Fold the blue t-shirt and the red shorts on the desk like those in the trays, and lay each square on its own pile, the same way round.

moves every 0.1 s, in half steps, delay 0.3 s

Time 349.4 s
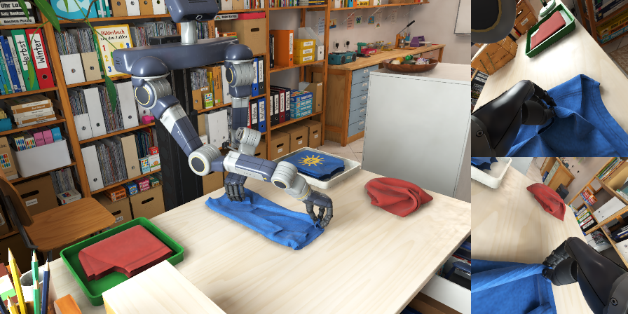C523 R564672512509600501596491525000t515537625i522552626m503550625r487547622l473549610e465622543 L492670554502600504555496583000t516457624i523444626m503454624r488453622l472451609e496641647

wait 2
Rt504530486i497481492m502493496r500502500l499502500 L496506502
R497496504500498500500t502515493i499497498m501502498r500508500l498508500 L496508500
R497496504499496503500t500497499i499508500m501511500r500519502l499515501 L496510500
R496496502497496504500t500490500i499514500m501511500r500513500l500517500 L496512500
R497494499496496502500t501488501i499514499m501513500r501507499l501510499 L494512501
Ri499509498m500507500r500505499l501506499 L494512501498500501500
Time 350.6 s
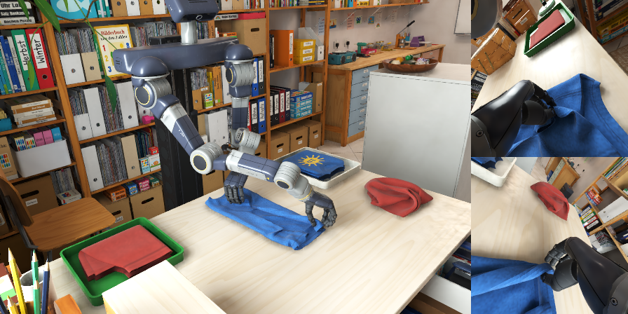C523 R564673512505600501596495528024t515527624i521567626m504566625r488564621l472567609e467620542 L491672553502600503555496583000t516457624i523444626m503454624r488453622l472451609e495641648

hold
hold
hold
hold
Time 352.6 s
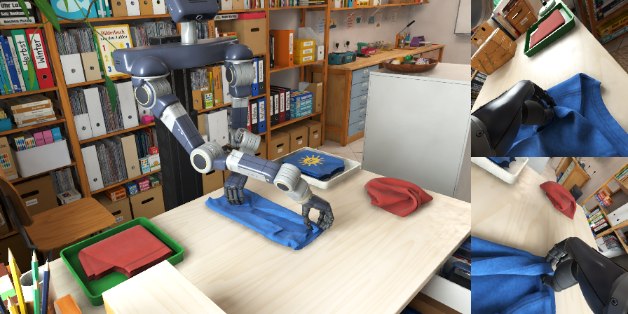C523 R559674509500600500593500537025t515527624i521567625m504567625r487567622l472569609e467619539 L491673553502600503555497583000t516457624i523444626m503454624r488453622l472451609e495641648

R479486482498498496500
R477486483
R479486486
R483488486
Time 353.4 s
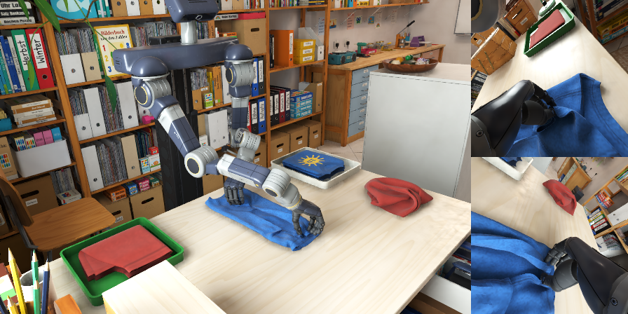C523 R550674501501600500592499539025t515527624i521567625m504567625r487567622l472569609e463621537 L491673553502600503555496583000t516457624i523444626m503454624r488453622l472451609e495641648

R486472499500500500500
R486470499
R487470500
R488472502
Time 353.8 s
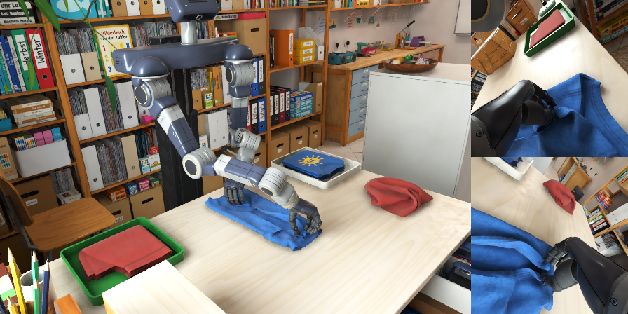C523 R547672500500600499592500539025t515527624i521567625m504567625r487567622l472569609e461622537 L491673553502600503555496583000t516457624i523444626m503454624r488453622l472451609e495641648

R492478502
R493486504
hold
hold
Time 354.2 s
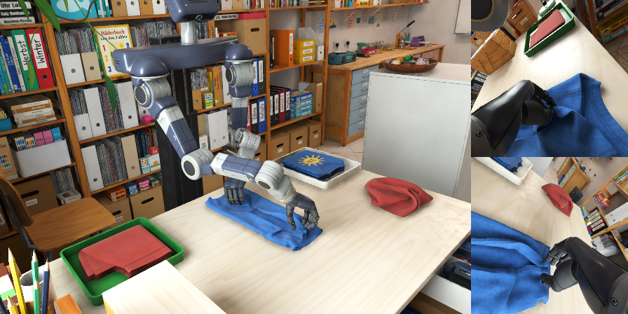C523 R545666499501600499592500539025t515527624i521567625m504567625r487567622l472569609e460623537 L491673553502600503555496583000t516457624i523444626m503454624r488453622l472451609e495641648

hold
hold
hold
hold
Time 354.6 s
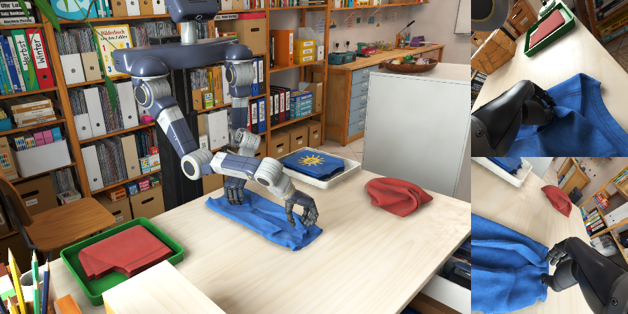C523 R544664499500600500592500539025t515527624i521567625m504567625r487567622l472569609e460623537 L491673553502600503555496583000t516457624i523444626m503454624r488453622l472451609e495641648

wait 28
R489500492501502497500t500496500i500504500m500504500r500504500l500504500 Lt503470484i497518492m502505497r500499500l500499500
R481500481502504495500 L496504502498500501500t501486493i497507496m501495500r499492501l497492501
R473500471503504494500t500497500 Lt499509499i498492499m500486501r500485501l498483501
R470502469502504492500 L496502502498500501500t498522501i498486500m500482501r500482500l501478500
R469502467502506492500 L496502502496500502500t499524501i498485500m500478501r501488499
R471502468502506492500 Lt499515500i499491500m500487500r500492499l502493499
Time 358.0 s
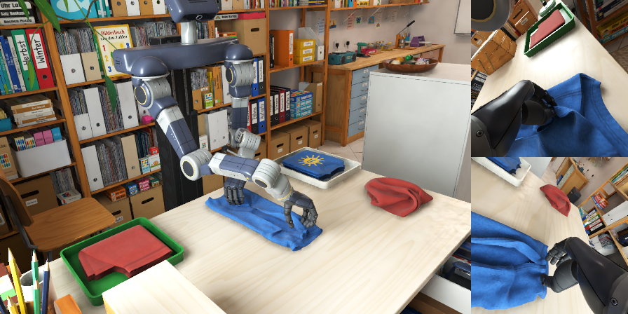C523 R543664497502600500592498538030t515524624i521570625m504570625r487570622l472572609e459624536 L491673553501600503555497583000t517456624i524444626m504452624r487450622l471449610e495641648

R473500471502504495500 L497504504498500501500t500504500m500494500r500494500l501497499
R477502478502504495500
R487500489 Lt500499500i500501500
Lm500501500
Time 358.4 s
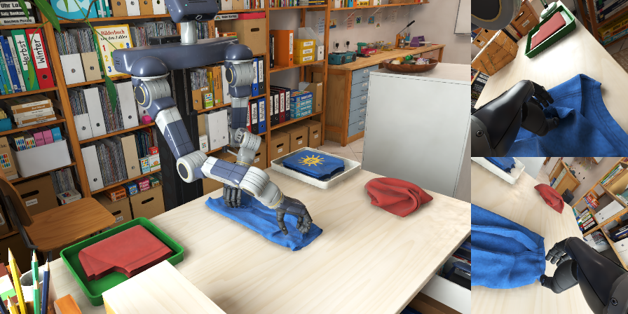C523 R537664489508600502594492534032t515523624i521571625m504571625r487570622l472573609e455624534 L491673553500600501555499584035t515478624i521428626m504429625r488433622l472427610e494641649

hold
hold
hold
hold
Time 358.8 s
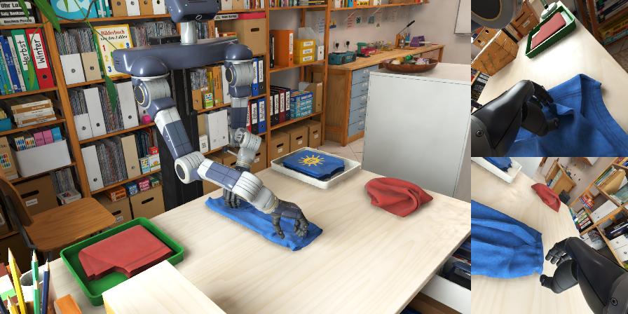C523 R535665486511599503594489533032t515523624i521571625m504571625r487570622l472573609e454625533 L491673553500600500555500584034t515478624i521429625m504429625r487429622l473426609e494641649

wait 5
L496502500
L493502499
L489502497
L487502493
L482502487
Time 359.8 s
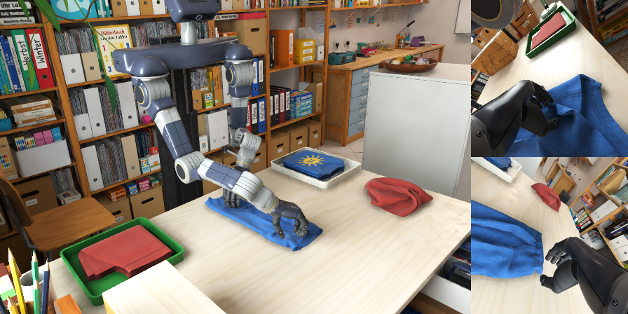C523 R535665486510599503594489533032t515523624i521571625m504571625r487570622l472573609e454625533 L490673553500600500555500584034t515478624i521429625m504429625r487429622l473426609e494641649

L477502483
L475502484
L476502485
L486498491
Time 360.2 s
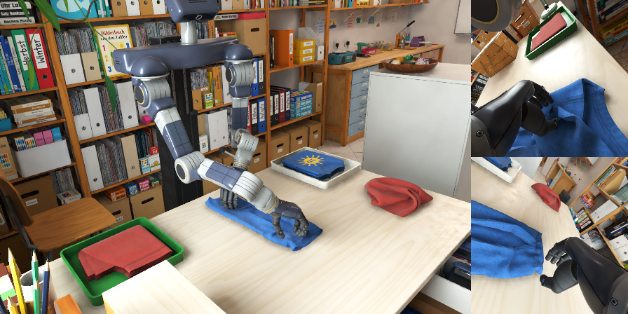C523 R535665486510599503594489533032t515523624i521571625m504571625r487570622l472573609e454625533 L487673550500600501555500584034t515478624i521429625m504429625r487429622l473426609e496641647

L497488495
L506476499
L514466497501500497500
L520466494503500496500
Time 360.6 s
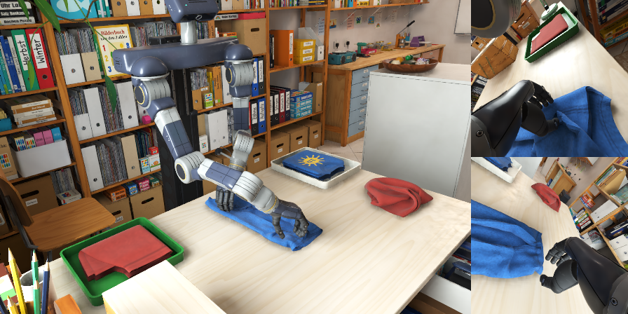C523 R535665486510599503594489533032t515523624i521571625m504571625r487570622l472573609e454625533 L484673547500600501555500584034t515478624i521429625m504429625r487429622l473426609e498642644

L524474494505500497500
L534484495505500497500
L545494499505500497500
L560498502507498496500
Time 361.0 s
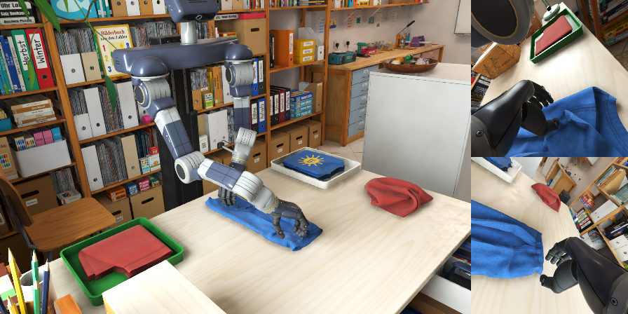C523 R535665486510599503594489533032t515523624i521571625m504571625r487570622l472573609e454625533 L488665545501600502555498584034t515478624i521429625m504429625r487429622l473426609e500642640

L574498503508498494500
L583500503508496494500
L586500504508496494500
L585500502508496494500
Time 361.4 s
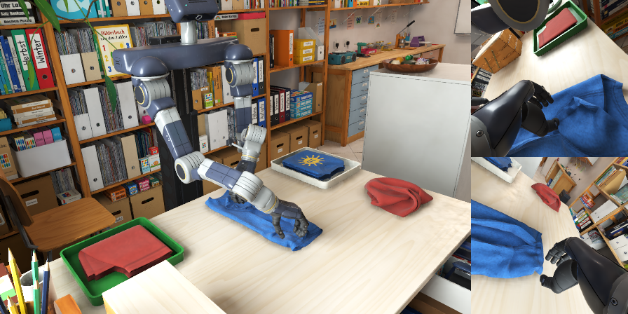C523 R535665486511599503594489533032t515523624i521571625m504571625r487570622l472573609e454625533 L499663545504600507554492584034t515478624i521429625m504429625r487429622l473426609e502642635

L580500498509496495500
L571504493507496496500
L563506491506496494500
L557508488506498494500
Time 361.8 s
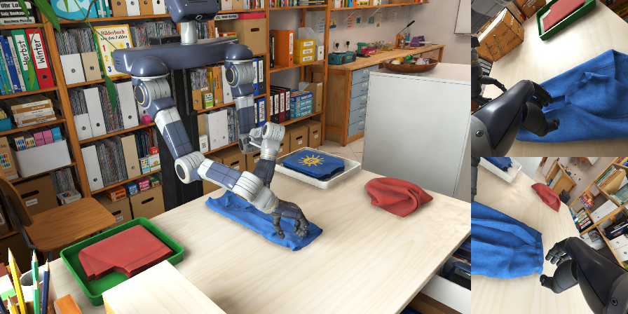C523 R535665486510599503594489533032t515523624i521571625m504571625r487570622l472573609e454625533 L519663545508599513551485585034t515478624i521429625m504429625r487429622l473426609e507641629

L551512486505498497500
L545514487505496497500
L536512490
L525510491501498497500
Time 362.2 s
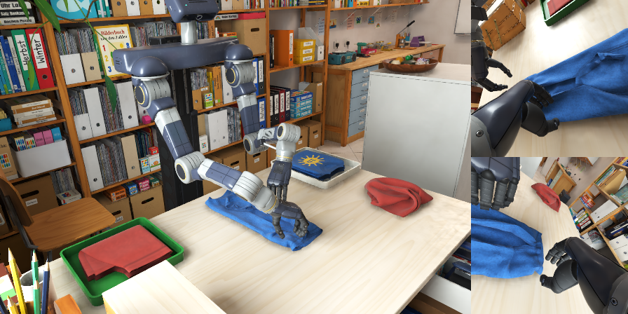C523 R535665486510599503594489533032t515523624i521571625m504571625r487570622l472573609e454625533 L533664542510598518549479585034t515478624i521429625m504429625r487429622l473426609e513638622

L515508494501500497500
L506504499
hold
hold
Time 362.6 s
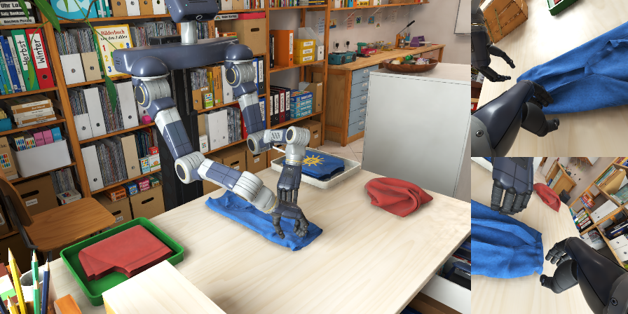C523 R535665486510599503594489533032t515523624i521571625m504571625r487570622l472573609e454625533 L540667540511597521546477585034t515478624i521429625m504429625r487429622l473426609e517636618

L498506501
L500512500
L502518499
L501520497
L503520496
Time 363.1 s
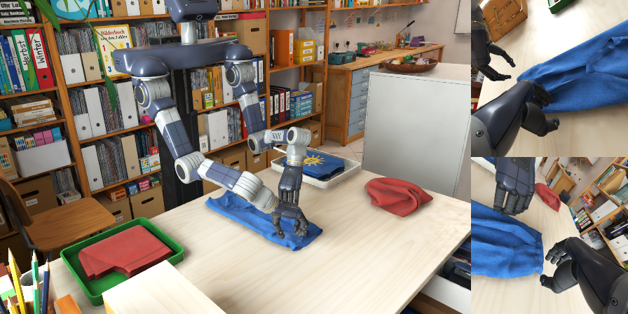C523 R535665486510599503594489533032t515523624i521571625m504571625r487570622l472573609e454625533 L541667539511597521547476585034t515478624i521429625m504429625r487429622l473426609e518636618

L502518495
L499512489
L493506483
L488504477
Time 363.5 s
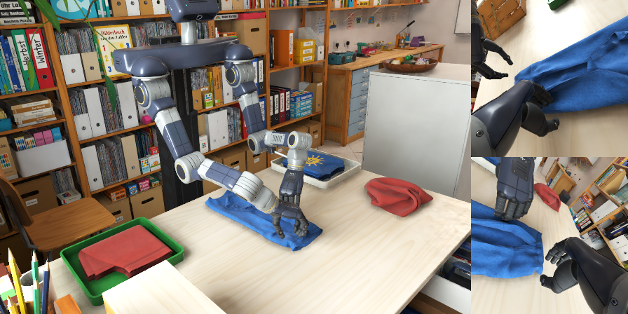C523 R535665486510599503594489533032t515523624i521571625m504571625r487570622l472573609e454625533 L542671538511597521547476585034t515478624i521429625m504429625r487429622l473426609e518636618

L480502472
L476500468
L476500468
L480500472
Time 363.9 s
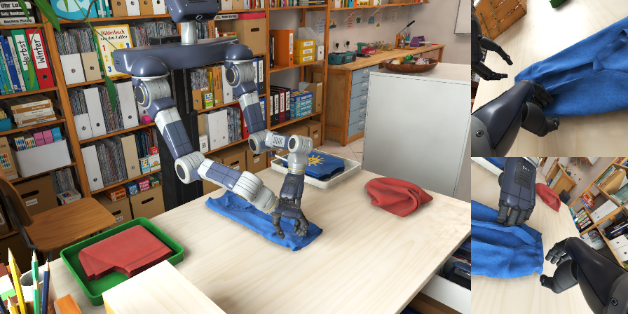C523 R535665486510599503594489533032t515523624i521571625m504571625r487570622l472573609e454625533 L541673534511597521547476585034t515478624i521429625m504429625r487429622l473426609e519635615

L488500477
L499492485498498501500
L507484492496498502500
L516474496493498504500
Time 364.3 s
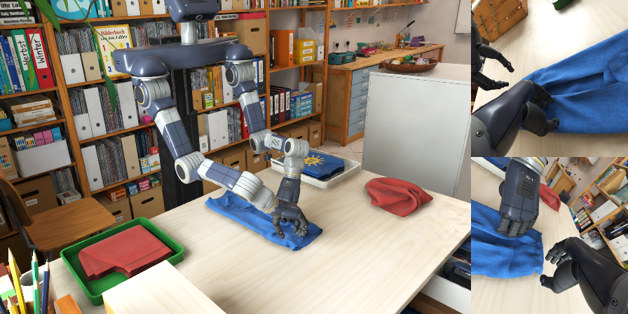C523 R535665486510599503594489533032t515523624i521571625m504571625r487570622l472573609e454625533 L537673527511597521547476585034t515478624i521429625m504429625r487429622l473426609e519633610

L521468498491498505500
L530474497488498504500
L542484493485498506500
L554492491484498509500
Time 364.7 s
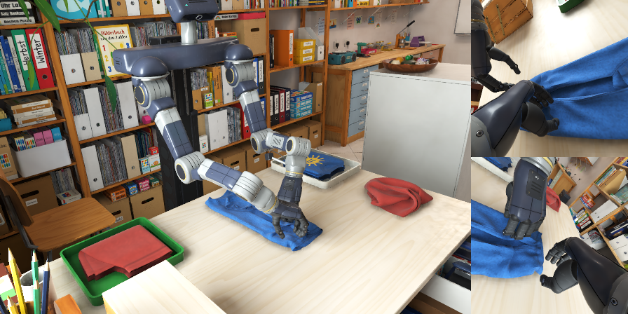C523 R535665486510599503594489533032t515523624i521571625m504571625r487570622l472573609e454625533 L538669523510598519546479586034t515478624i521429625m504429625r487429622l473426609e521631608

L561496490482498509500
L555498484482498509500
L545500478484498509500
L532502476485498506500
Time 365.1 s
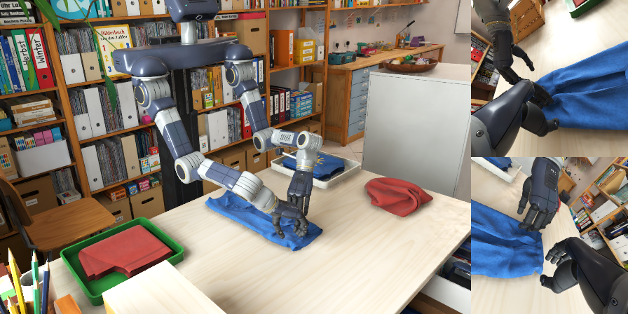C523 R535665486510599503594489533032t515523624i521571625m504571625r487570622l472573609e454625533 L547665521505599509545490589034t515478624i521429625m504429625r487429622l473426609e524630608

L526506477488498504500
L521508480490498503500
L514508483492498502500
L507506487494500501500
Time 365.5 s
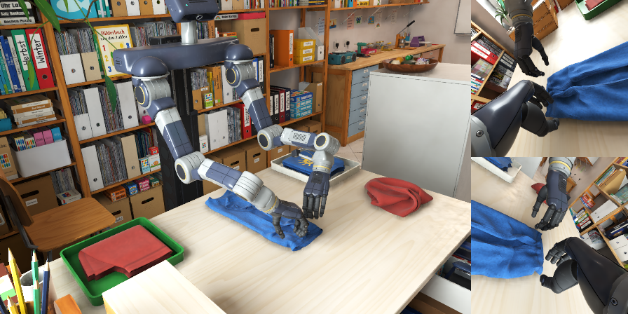C523 R535665486510599503594489533032t515523624i521571625m504571625r487570622l472573609e454625533 L558665515498600497544504590034t515478624i521429625m504429625r487429622l473426609e529626605

L504500491496500500500
L501498497
hold
hold
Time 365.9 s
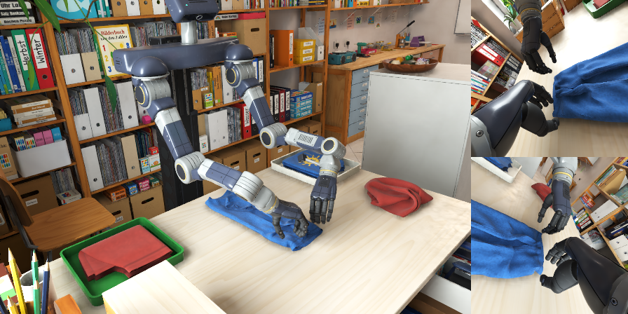C523 R535665486510599503594489533032t515523624i521571625m504571625r487570622l472573609e454625534 L562667510496600491543510590034t515478624i521429625m504429625r487429622l473426609e531623602

L499490503
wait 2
L500488500
L502484499
hold
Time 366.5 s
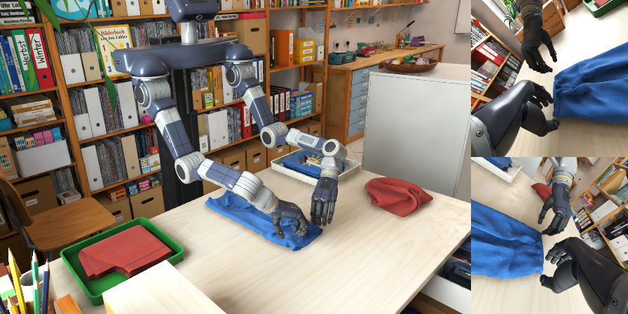C523 R535665486510599503594489533032t515523624i521571625m504571625r487570622l472573609e454625534 L562668510495600492543510590034t515478624i521429625m504429625r487429622l473426609e531623601

L500486500495500498500
hold
hold
R498506505500500500500 L496492502498500496500
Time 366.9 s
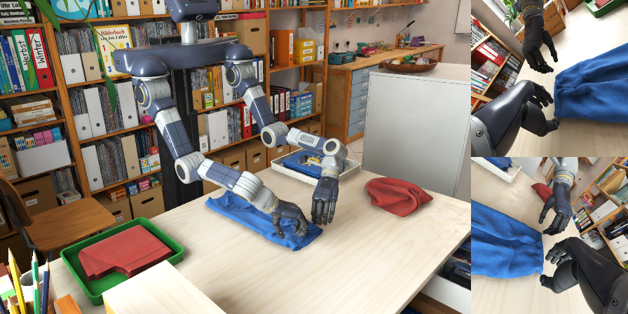C523 R535665486510599503594489533032t515523624i521571625m504571625r487570622l472573609e454625534 L563668510495600492543510590034t515478624i521429625m504429625r487429622l473426609e532622601

R499514507 L494496501
R500520509498500501500 L493502499499502498500
R500524509499500503500 L494506501499504498500
R499524507 L496506500498502496500
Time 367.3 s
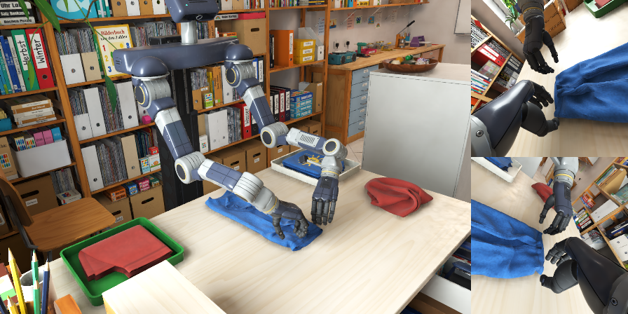C523 R535666486510599503594489533032t515523624i521571625m504571625r487570622l472573609e454625534 L563668510495599491543510590034t515478624i521429625m504429625r487429622l473426609e531622601

R498522505 L497506499
R498522505 L497506499
R499520503496500497500 L500506500
R498514501 L500504500495502496500
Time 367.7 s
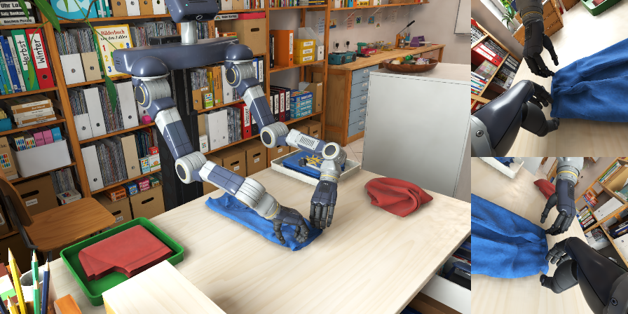C523 R536671487508600503594491533032t515523624i521571625m504571625r487570622l472573609e454625534 L562672509495600492544509589034t515478624i521429625m504429625r487429622l473426609e531622601

R498508501 L501498497
R498500501 L501490497
hold
hold
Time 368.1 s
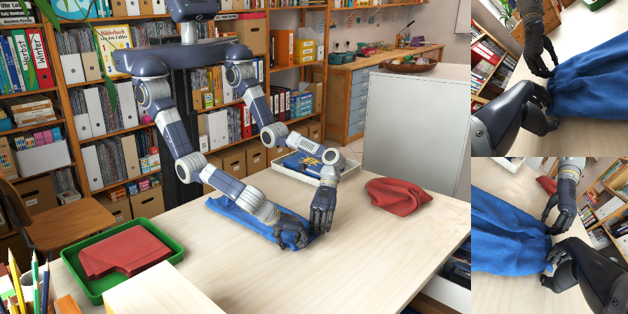C523 R536677487509600503594491533032t515523624i521571625m504571625r487570622l472573609e454625534 L562676510495600493545509589034t515478624i521429625m504429625r487429622l473426609e531622600

hold
Rt500504500i500496500m500496500r500495500l500496500 Lt500497500i500504500m500504500r500505500l500504500
Rt500505500l500495500 Lt500496500i500505500r500506500l500505500
Ri500495500m500496500r500495500l500495500 Li500505500m500505500r500506500l500505500
R500496500t500505500i500495500m500496500r500495500l500495500 Lt500496500i500505500m500505500r500506500l500505500
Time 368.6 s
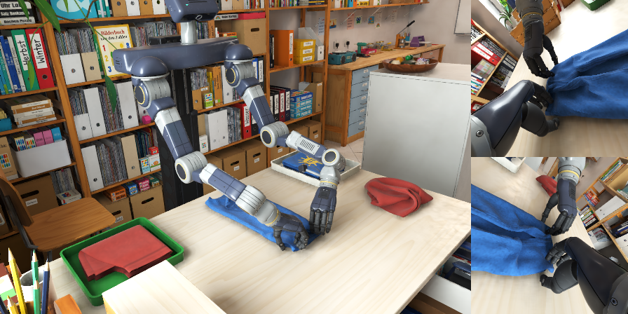C523 R536677487508600503594491533032t515523624i521570625m504570625r487570622l472573609e454625534 L562677509496600493545509589034t515478624i521429625m504429625r487429622l473426609e531622600

Ri500495500m500496500r500495500l500495500 Lt500497500i500506500m500505500r500506500l500505500
Rt500505500i500495500m500496500r500495500l500495500 Lt500496500i500506500m500505500r500506500l500505500
Rt500505500i500494500m500496500r500494500l500495500 Lt500496500i500507499m500505500r500506500l500505500
Rt500505500i500494500m500496500r500494500l500495500 Lt499496500i500507499m500505500r500506500l500505500
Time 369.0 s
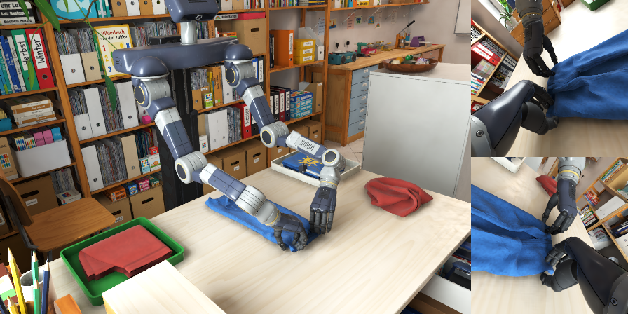C523 R536677487508600503594491533023t515526624i521565625m504565625r487563622l472566609e454625534 L562677509496600492545509589023t515473624i521435626m504435625r487437622l472433609e531622600

Rt500505500i500493499m500496500r500494500l500495500 Lt499496500i500507499m500505500r500506500l500505500
Rt500505500i500492499m500496500r500494500l500494500 Lt500496500i500506500m500505500r500506499l500505500
Rt500505500i500492499m500495500r500494500l501494500 Lt500495500i500506500m500505500r500506499l500505500
Rt500505500i499495499r500494500l501494500 Lt500495500i500507499m500506500r500506500l500505500
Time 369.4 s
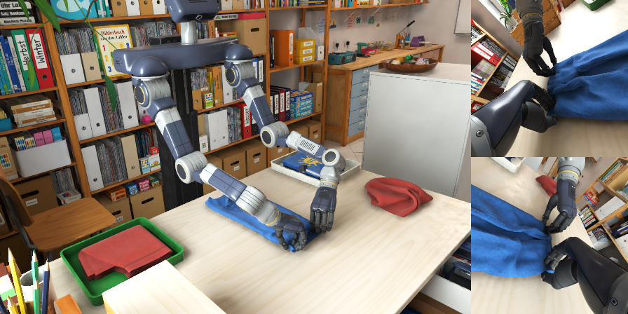C523 R536677487509600503594491533014t515532624i521561626m504561625r487556622l472559609e455625534 L562677509495600492545509589013t515469624i521440626m504441625r487445622l472440609e531622600

Rt500505500i499499499m500495500l500494500 Lt500495500i500508499m500506500l500505500
Rt500505500m500495500 Lt500495500i500503499m500506500r500502500l500505500
Rt500506500m500495500 Lt500494500i499502499m500505499l501504500
Rt500507500m500500499 Lt501493500
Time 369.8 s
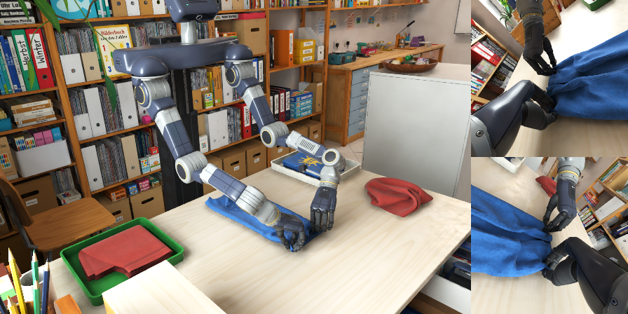C523 R536677487509600503594490533003t515538625i521556626m504556625r487549622l472552610e455625534 L562677509495600492545509589003t514464625i521444626m504447626r487452622l472446609e531622600

Rt500508499 Li500500499
Rt501510497i500495499m500496499r500501500l501502500 Lt502483494i500511496m501507497l500501500
R497498499t502523491i499487496m501490498r500500499l501501500 Lt504471487i499517493m501510495
Rt504533484i499481493m501487496 Lt505463481i497521490m501513493
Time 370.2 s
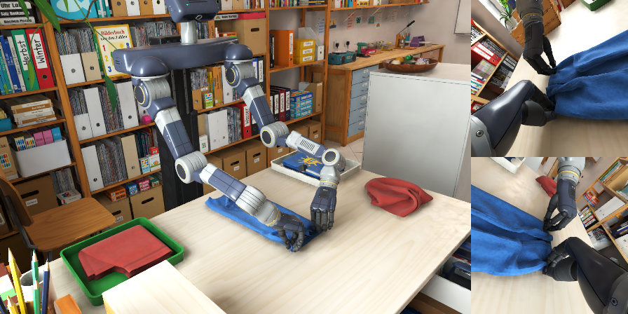C523 R536677487509600503594491533001t515541626i521557626m504555625r487547622l472548609e454625534 L562677509495600492545509589000t514463626i521448626m504450627r487453622l473451609e531622600

Rt504536482i499481492m501487495r500499500l500499500
hold
hold
hold
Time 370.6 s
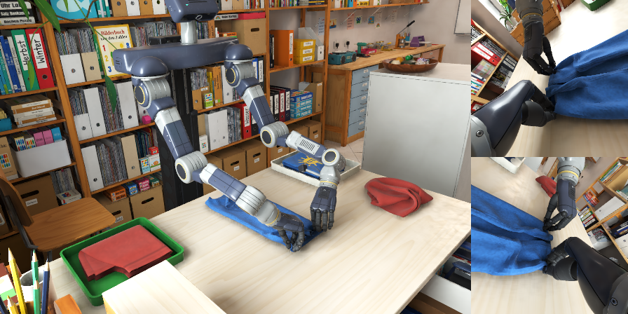C523 R536677487509600503594490533000t516542626i522555626m504555626r487547621l473550609e454625534 L562677509496600492545509589000t513463626i520450626m505450626r487453622l472451609e531622600

Ri493485493 L500486500
hold
hold
Ri501483492 L502488499
hold
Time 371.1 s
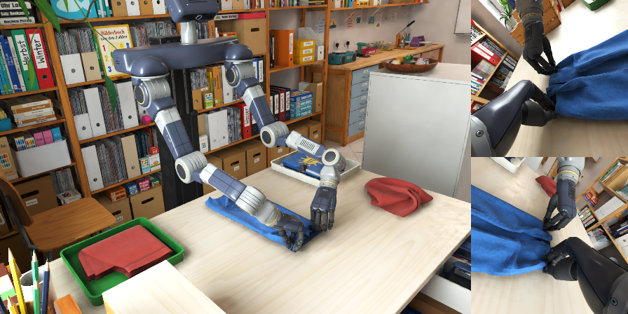C523 R536677487509600503594490533000t515543625i524553625m504555626r487547622l473549609e455625534 L562677509496600492545509589000t514462625i522450626m506450627r487453622l472451609e531622600

hold
hold
hold
hold
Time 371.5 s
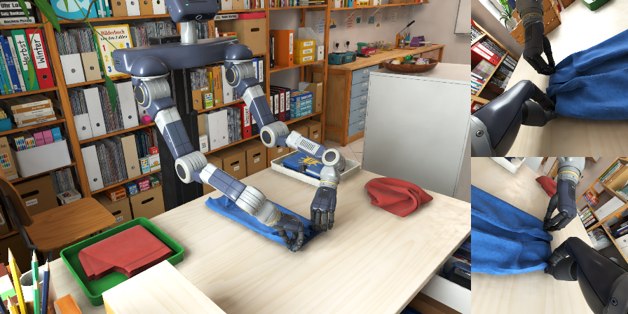C523 R536677487509600503594490533000t512544625i518554625m504555626r487547622l473549609e454625534 L562677509496600492545509589000t514462625i522450626m506450627r487453622l472451609e531622600

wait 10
L500488500
hold
hold
R494494501 L499484503
R491488505 L497478506
R489480508500500500500 L494470510499500498500
R488468511500498500500 L490462512
R484458513 L488458516497502499500
R483454516 L487454518
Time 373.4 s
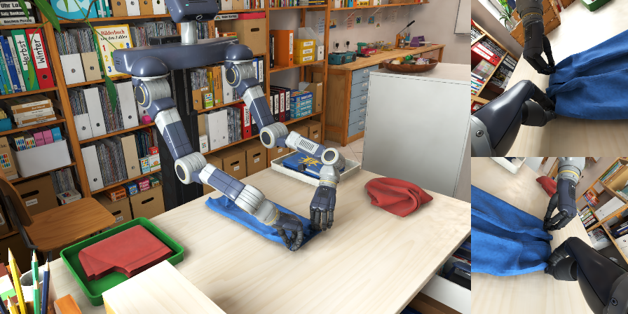C523 R535676488509600502594491533000t512544625i518554625m504555626r487547622l473549609e454626535 L561676510496600492545509589000t514462625i522450626m506450627r487453622l472451609e531623601

R483458516499498498500 L487452518496502497500
R483462518 L484456517499502498500
R479464520501498502500 L483460518500504500500
R480464522 L480464522
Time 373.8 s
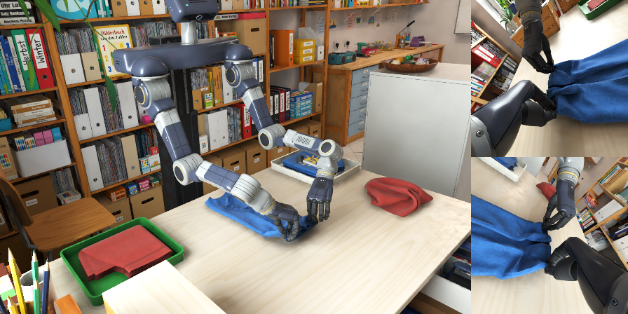C523 R532668490509600502594491534000t512544625i518554625m504555627r487547622l473549609e452628537 L559668514495600493546509589000t514462625i522450626m506450627r487453622l472451609e529625604

R480466522500498500500 L481466524500502500500
R478466523500496500500 L479466525500502500500
R478466523 L479466525
R477468526500498500500 L479468525500502500500
